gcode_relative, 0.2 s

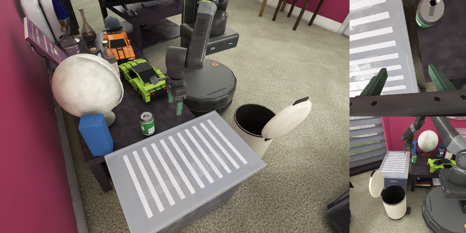R 461 -483 544, 5 -5 -100, -99 10 -6, 81. Camera 998 -785 1137, -59 34 -73, 48 88 2

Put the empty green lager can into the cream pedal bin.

G91 G1 X-25.1 Y-38.2 Z-10.8 A1.1 B1.4 C0.1 S83.6
